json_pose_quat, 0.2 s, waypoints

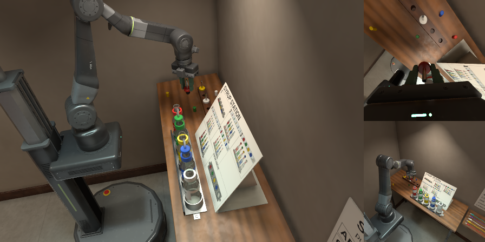R 527 68 209, 1 1 -100, 76 -65 0, 32. Base. Camera 425 -963 892, 4 76 -65, 98 -15 -11
{"arm": {"position": [0.527, 0.068, 0.209], "rotation": [0.002, -0.908, -0.419, -0.005], "gripper": 0.032}, "base": [0.000, 0.000, 0.000]}

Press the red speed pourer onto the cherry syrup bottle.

{"arm": {"position": [0.501, 0.026, 0.228], "rotation": [0.000, -0.908, -0.419, -0.002], "gripper": 0.000}}
